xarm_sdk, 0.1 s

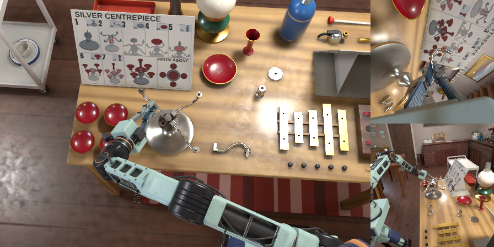R 500 476 130, 85 -36 -38, 52 49 70, 6. Base. Camera -19 340 1381, 35 1 -94, 5 -100 1
arm.set_servo_cartesian([499.6, 476.0, 130.4, 118.7, 37.2, 85.2])
arm.set_gripper_position(38)
base.move(0.0, 0.0, 0.0)

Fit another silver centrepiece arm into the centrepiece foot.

arm.set_servo_cartesian([499.6, 476.0, 128.3, 118.7, 37.0, 85.3])
arm.set_gripper_position(175)
base.move(0.1, 0.2, 0.0)
